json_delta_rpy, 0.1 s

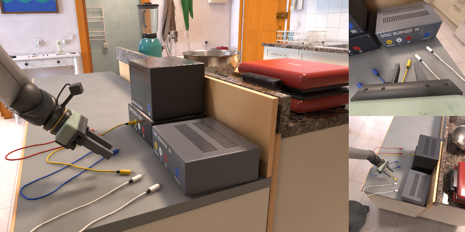R 409 -453 71, -15 -74 -66, -98 19 0, 38. Base. Camera -258 -346 370, 87 -38 -31, -41 -91 -2

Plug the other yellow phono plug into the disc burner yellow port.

{"arm": {"position": {"x": 2.0, "y": -0.3, "z": -1.7}, "rotation": {"roll": 0.0, "pitch": 0.0, "yaw": -3.6}}}
